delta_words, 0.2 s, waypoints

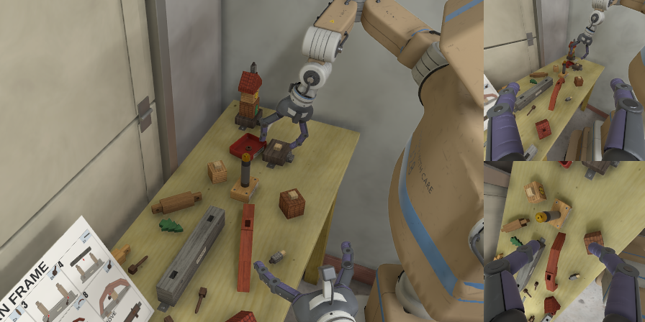R 120 817 1047, -30 95 8, 95 29 4, 69, tips 0 -43 146, 0 43 146. L 118 646 516, -16 22 96, 97 -12 19, 126, tips 0 75 146, 0 -74 147. Base. Camera 1035, 2 65 76, 100 -3 0

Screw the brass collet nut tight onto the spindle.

R right 2 down 1 near 1 tipaway 0 open 1t500500500i500500500 L left 1 tipaway 0 B500500500
